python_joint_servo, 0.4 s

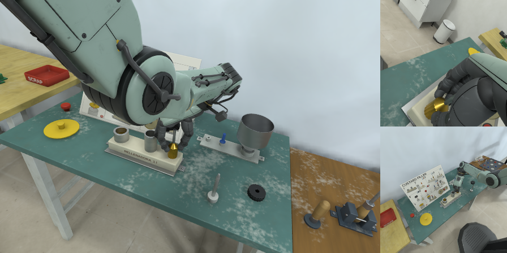R joints 13 26 54 30 -102 -124, 542 -17 89, -1 0 -100, -37 93 0, 22, tips 19 33 148, 32 74 150, 8 73 150, -14 50 70. Torso joints 826. Camera 56 -210 545, 78 23 -58, 36 -93 11
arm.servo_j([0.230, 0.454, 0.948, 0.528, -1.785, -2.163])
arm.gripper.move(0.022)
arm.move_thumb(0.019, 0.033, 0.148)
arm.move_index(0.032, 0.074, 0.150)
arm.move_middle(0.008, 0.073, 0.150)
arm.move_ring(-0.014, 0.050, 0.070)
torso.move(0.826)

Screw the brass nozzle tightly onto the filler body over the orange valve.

arm.servo_j([0.310, 0.198, 1.333, 0.650, -1.498, -1.534])
arm.gripper.move(0.006)
arm.move_thumb(0.022, 0.064, 0.138)
arm.move_index(0.029, 0.059, 0.145)
arm.move_middle(0.007, 0.059, 0.143)
arm.move_ring(-0.014, 0.051, 0.068)
